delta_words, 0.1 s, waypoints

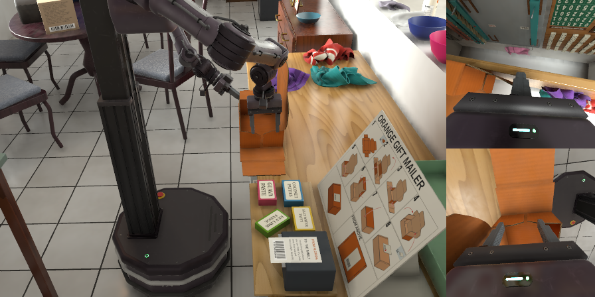R 112 739 1175, 4 100 0, -100 4 2, 72. L 43 811 1537, 77 58 -27, 22 15 96, 0. Base. Camera 1560, -2 57 82, 100 4 0

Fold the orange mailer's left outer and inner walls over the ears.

R left 3 down 8 near 1 tipleft 1 open 1 L up 30 near 10 tipaway 0 open 20 B500500500
